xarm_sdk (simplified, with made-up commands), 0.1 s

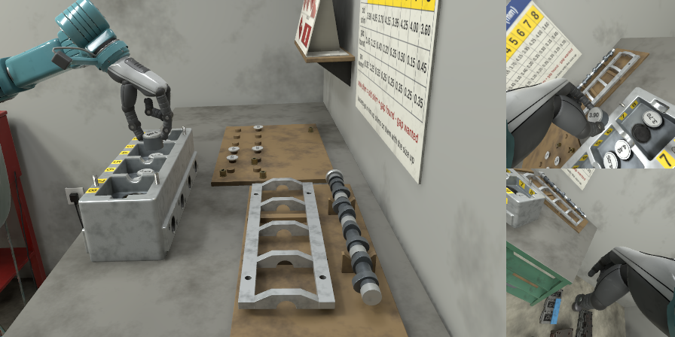R 501 -422 197, 1 0 -100, 99 12 1, 28, tips 15 17 124, 15 76 125, 6 44 74. L 661 11 198, 2 0 -100, -100 -9 -2, 18, tips 16 -24 124, 15 -69 125, 7 -45 63. Base. Camera 1044 -678 430, -25 89 -38, 97 26 -4
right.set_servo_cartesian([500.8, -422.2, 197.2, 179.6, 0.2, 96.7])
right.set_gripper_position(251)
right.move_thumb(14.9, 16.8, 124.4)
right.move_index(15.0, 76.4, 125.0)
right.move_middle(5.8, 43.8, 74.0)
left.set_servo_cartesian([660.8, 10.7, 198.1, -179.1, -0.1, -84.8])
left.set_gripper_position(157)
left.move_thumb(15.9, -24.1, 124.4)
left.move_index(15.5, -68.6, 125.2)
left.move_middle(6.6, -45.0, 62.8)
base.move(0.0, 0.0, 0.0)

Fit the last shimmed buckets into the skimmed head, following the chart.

right.set_servo_cartesian([500.7, -422.3, 197.2, 179.6, 0.2, 96.7])
right.set_gripper_position(252)
right.move_thumb(14.9, 16.8, 123.7)
right.move_index(14.9, 76.4, 124.9)
right.move_middle(5.7, 43.8, 74.1)
left.set_servo_cartesian([660.7, 10.6, 198.3, -179.1, -0.1, -84.9])
left.set_gripper_position(23)
left.move_thumb(16.5, -37.0, 121.5)
left.move_index(17.2, -56.8, 122.6)
left.move_middle(6.6, -45.0, 62.7)
base.move(0.0, -0.1, 0.0)
